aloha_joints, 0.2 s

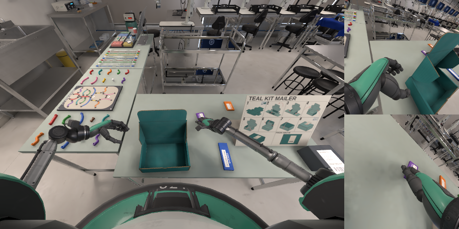R joints 19 42 -47 94 22 -52 40, 452 -203 789, -10 -1 -100, 99 10 -10, 30, tips 56 104 75, 27 143 97, 4 154 101, -18 145 98, -40 123 85. L joints -19 32 15 110 85 -67 0, 354 235 939, -18 -74 -64, -98 16 9, 57, tips 15 -10 124, 20 -83 125, 4 -83 125, -12 -83 122, -28 -85 109. Torso joints 375. Base. Head 0 50. Camera 86 0 1428, 63 0 -78, 0 -100 0
[-0.339, 0.562, 0.258, 1.923, 1.475, -1.165, 0.005, 0.60, 0.015, -0.010, 0.124, 0.020, -0.083, 0.125, 0.004, -0.083, 0.125, -0.012, -0.083, 0.122, -0.028, -0.085, 0.109, 0.331, 0.736, -0.827, 1.636, 0.387, -0.903, 0.701, 0.31, 0.056, 0.104, 0.075, 0.027, 0.143, 0.097, 0.004, 0.154, 0.101, -0.018, 0.145, 0.098, -0.040, 0.123, 0.085, 0.375, 0.000, 0.000, 0.000, -0.001, 0.873]

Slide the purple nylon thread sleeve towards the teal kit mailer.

[-0.338, 0.562, 0.257, 1.923, 1.475, -1.165, 0.005, 0.60, 0.015, -0.010, 0.124, 0.021, -0.083, 0.125, 0.004, -0.083, 0.125, -0.012, -0.083, 0.122, -0.028, -0.085, 0.109, 0.332, 0.733, -0.828, 1.627, 0.390, -0.899, 0.697, 0.31, 0.056, 0.104, 0.074, 0.027, 0.143, 0.097, 0.005, 0.154, 0.102, -0.018, 0.145, 0.098, -0.040, 0.123, 0.085, 0.375, 0.000, 0.000, 0.000, -0.001, 0.873]
